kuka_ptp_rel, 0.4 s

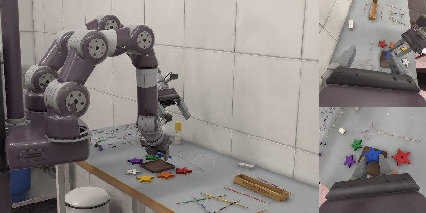R joints -12 27 45 106 139 45 15, 436 -3 58, 45 57 -69, 67 -73 -16, 37. L joints 7 39 17 85 64 56 49, 540 81 168, 15 -73 -67, -98 -21 0, 94. Torso joints 702. Base. Camera -220 -1451 569, 40 89 -21, 91 -41 0

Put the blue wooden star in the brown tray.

R: PTP_REL {A1 -3.35, A2 0.32, A3 7.52, A4 -4.46, A5 6.46, A6 3.33, A7 -14.61}
R: GRIP(31.6)
